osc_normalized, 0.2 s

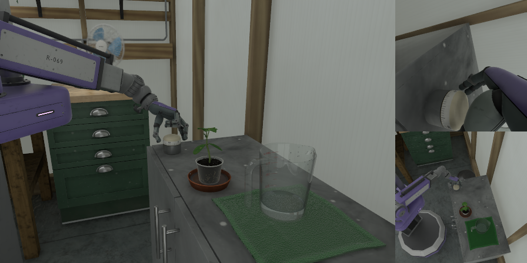R 231 525 853, 42 -44 -80, 71 70 -1, 78, tips 15 1 122, 24 94 122, 6 95 123, -8 31 78, -18 32 69. Camera 738 -324 1183, -41 86 -30, 90 43 0

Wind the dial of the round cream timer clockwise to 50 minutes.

[-0.009, -0.004, -0.020, -0.004, 0.005, 0.361, -0.67, 0.000, 0.000, 0.000, 0.000, 0.000, 0.000, 0.000, 0.000, 0.000, 0.000, 0.000, 0.000, 0.000, 0.000, 0.000]
